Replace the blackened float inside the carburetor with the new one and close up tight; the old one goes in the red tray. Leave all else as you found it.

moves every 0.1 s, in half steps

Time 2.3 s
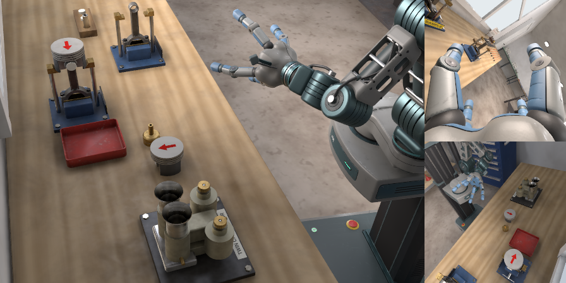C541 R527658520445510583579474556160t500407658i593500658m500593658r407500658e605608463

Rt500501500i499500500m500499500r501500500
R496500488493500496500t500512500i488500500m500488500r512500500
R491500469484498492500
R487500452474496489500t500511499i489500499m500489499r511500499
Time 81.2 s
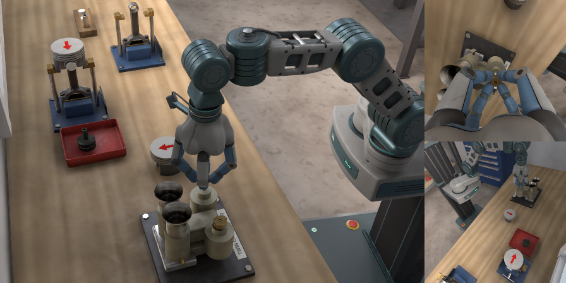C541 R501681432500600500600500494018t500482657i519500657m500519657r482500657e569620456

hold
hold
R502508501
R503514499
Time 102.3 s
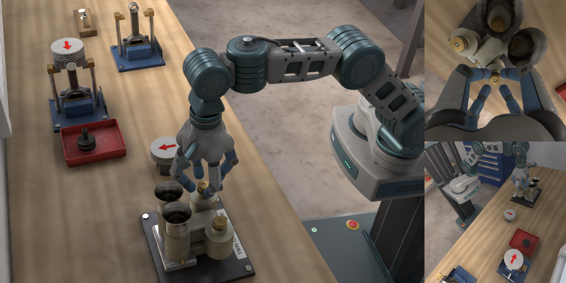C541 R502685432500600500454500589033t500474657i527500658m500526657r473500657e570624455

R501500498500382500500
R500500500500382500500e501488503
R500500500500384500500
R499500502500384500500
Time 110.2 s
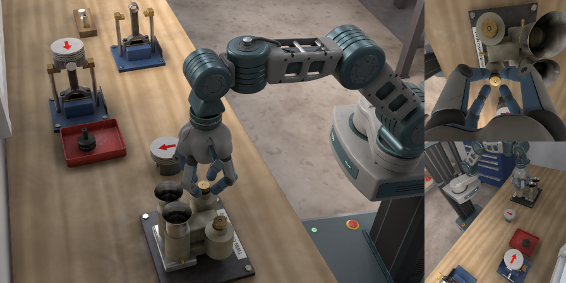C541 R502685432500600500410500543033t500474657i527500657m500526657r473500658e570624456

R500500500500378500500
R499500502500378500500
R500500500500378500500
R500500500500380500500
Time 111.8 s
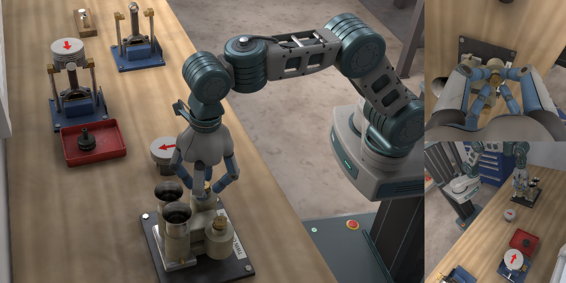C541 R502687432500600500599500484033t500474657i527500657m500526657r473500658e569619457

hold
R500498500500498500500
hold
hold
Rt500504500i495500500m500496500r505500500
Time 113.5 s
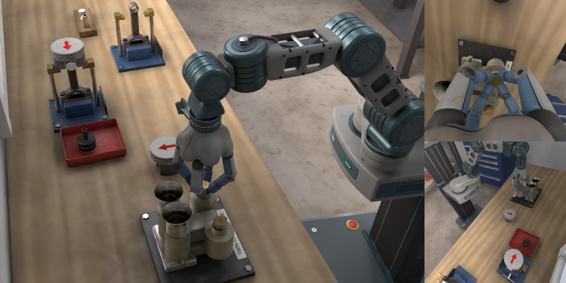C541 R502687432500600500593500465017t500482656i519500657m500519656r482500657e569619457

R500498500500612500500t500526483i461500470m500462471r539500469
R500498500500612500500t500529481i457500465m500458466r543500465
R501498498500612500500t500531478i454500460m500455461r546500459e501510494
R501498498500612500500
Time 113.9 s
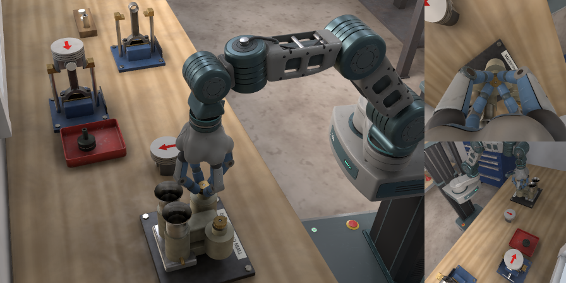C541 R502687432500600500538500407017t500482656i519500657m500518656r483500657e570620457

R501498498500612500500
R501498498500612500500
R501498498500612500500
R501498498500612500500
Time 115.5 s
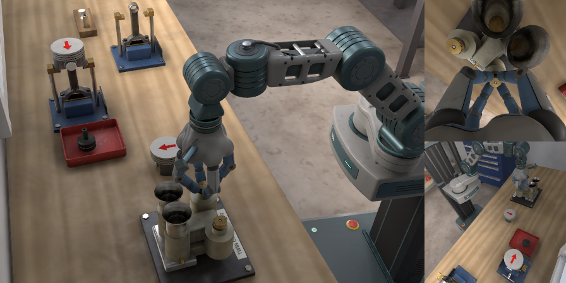C541 R502687432500600500477500597017t500483656i518500656m500518656r482500657e570624455

R500498500499612502500
R500498500500612500500
R500496500500614500500
R500496500500588500500
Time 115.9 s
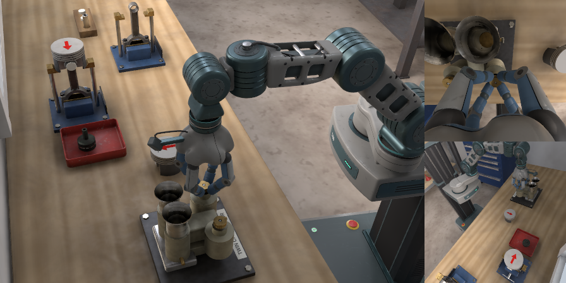C541 R502687432500600500556499583017t500483656i518500656m500518656r483500657e570625455

R500496500499544502500
hold
hold
R500496500500502500500
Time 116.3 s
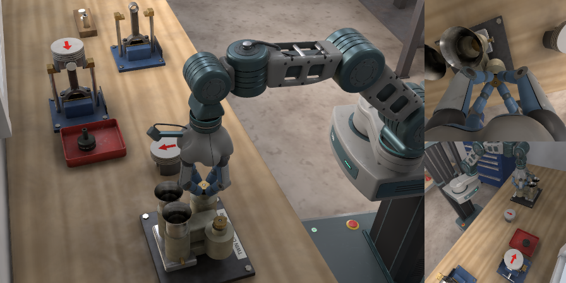C541 R502687432500600500570500571017t500483656i518500656m500518656r483500657e570625455

hold
Rt500516491i473500484m500474484r527500483
R500494500t500500501i501500500m500500499r501500500
Rt500498500i502500500m500502500r498500500
Rt500496500i504500500m500504500r496500500e502508497
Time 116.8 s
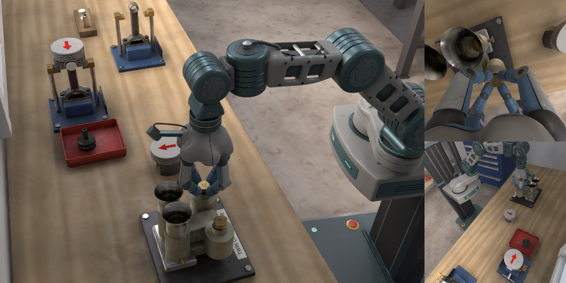C541 R502687432500600500571500571021t500481657i521500657m500521657r480500658e570625455

R501496503t500495499i504500499m500504500r493500499
Rt500494500i505500500m500505500r493500499
R500484500t500496501m500503501r496500500
R500456500
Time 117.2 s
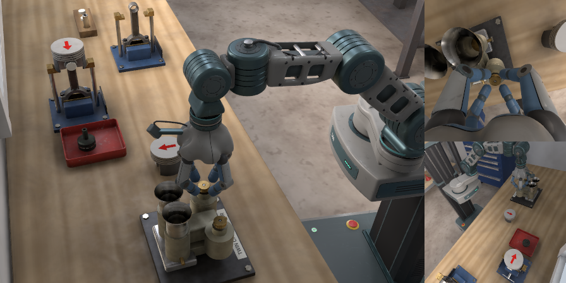C541 R502685432500600500571500571032t500475657i526500657m500526657r474500657e570626455

R504430500499500506500t500499501
R510420504495498516500
R519420507493496526500
R528430508490494531500
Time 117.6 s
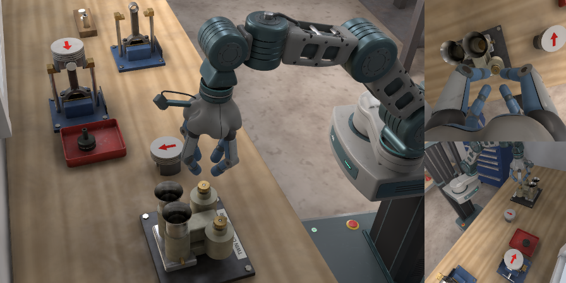C541 R503669433489599496569510571033t500473657i526500657m500526658r474500657e578620457

R535440512490494536500
R542448516490496536500
R543454515493496531500
R535462512495496523500m500501500
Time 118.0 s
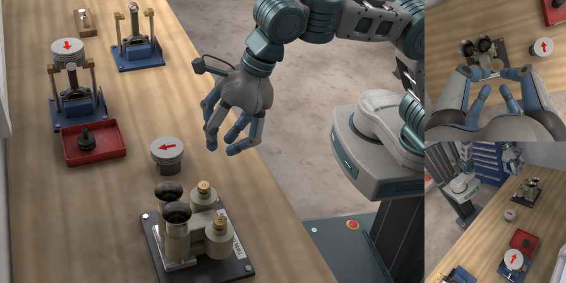C541 R511657435465593488561532572033t500473658i526500657m500526658r474500657e601611464

R521476508497498512500
R510488504
hold
R498500499500500500500
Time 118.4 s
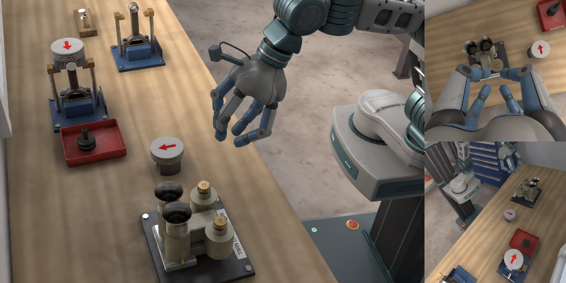C541 R514654436460591487559536572034t500473657i526500657m500527658r474500657e607609465

hold
hold
hold
hold
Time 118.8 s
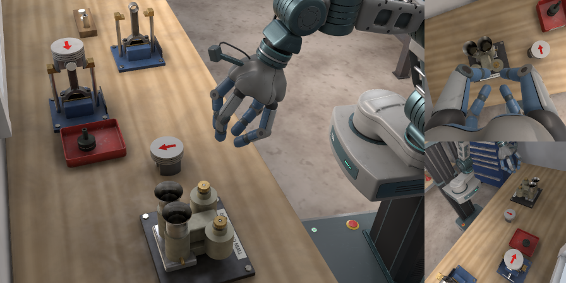C541 R514654436460591487559537572034t500473657i526500657m500527658r474500657e607609465

hold
hold
hold
hold
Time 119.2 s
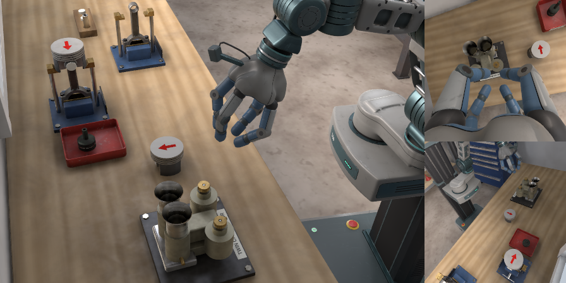C541 R514654436460591487559537572034t500473657i526500657m500527658r474500657e607609465

done
